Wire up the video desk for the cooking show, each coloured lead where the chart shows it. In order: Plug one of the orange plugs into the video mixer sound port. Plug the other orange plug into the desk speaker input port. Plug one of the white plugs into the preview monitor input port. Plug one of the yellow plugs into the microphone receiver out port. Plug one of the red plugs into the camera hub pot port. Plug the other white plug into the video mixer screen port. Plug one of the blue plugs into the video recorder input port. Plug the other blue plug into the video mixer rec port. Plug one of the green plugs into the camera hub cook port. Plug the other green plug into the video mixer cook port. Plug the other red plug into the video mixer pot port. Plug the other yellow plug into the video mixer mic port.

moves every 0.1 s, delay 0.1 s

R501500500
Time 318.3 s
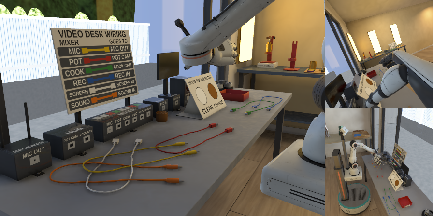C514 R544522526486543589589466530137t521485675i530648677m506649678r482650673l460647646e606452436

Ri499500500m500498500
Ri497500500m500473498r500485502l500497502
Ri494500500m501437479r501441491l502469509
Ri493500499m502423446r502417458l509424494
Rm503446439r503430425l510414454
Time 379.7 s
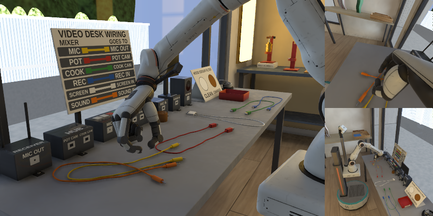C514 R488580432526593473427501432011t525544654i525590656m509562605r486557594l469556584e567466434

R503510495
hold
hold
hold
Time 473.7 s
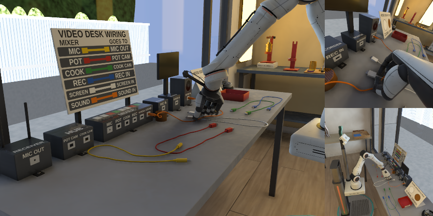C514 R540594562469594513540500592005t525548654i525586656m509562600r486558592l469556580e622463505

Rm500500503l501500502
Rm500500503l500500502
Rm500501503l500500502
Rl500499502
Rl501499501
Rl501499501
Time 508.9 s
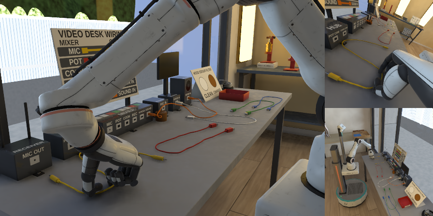C514 R467594409481597516566500575007t524546655i525587657m509562605r486557594l470555585e543475384

R531498481
R527499483
R521499488
R512499493
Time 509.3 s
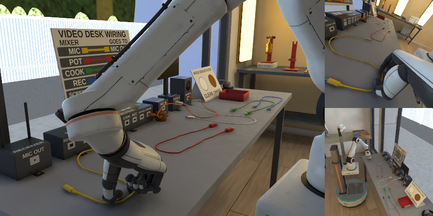C514 R480594401481597516566500575007t524546655i525587657m509562605r486557594l470555585e551469381

hold
hold
R500500501
hold
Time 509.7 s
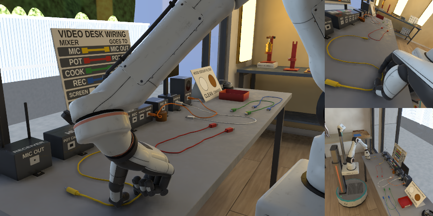C514 R483594399482597516566500575007t524546655i525587657m509562605r486557594l470555585e552468380

hold
R496490503501499501500t501498500i500502500
R489481504501497502500
R474479502502495503500
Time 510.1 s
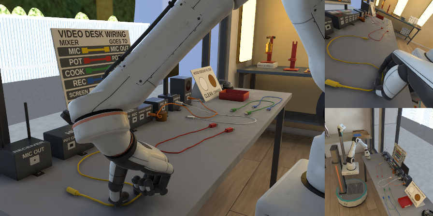C514 R482593399481597517566500576008t524546655i525587657m509562605r486557594l470555585e552468381

R462484499503494504500
R457491497503494504500
R461496496503495504500
R470498496502496504500
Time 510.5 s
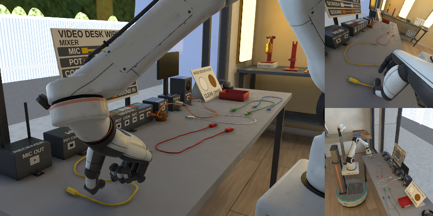C514 R467585399476595518559500581010t525544655i525589657m509562605r486557594l470555585e549470380

R479498497501497503500
R490499498501498502500
hold
R501499500
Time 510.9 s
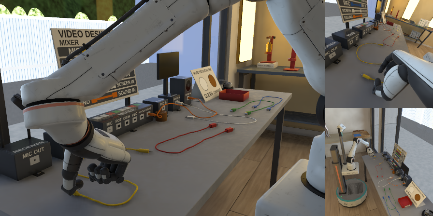C514 R457585398473594519556500583010t525544655i525589657m509562605r486557594l470555585e545474378

hold
R499499501
R494502504500501500500
R489506508500502500500
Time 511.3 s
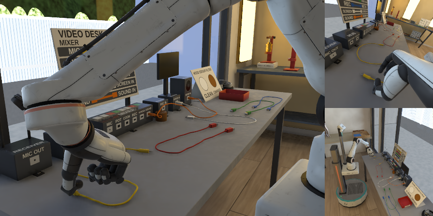C514 R456585398472594519556500583010t525544655i525589657m509562605r486557594l470555585e545474378

R486510511500502501500
R485512511499502501500
R489513508
R493514505
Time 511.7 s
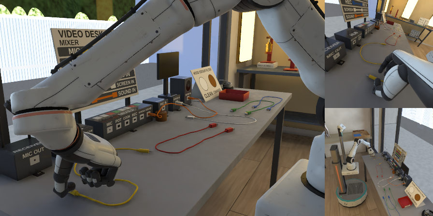C514 R450589402472594520558500581010t525544655i525589657m509562605r486557594l470555585e539480379

R497512503
R500508501
hold
R502502500
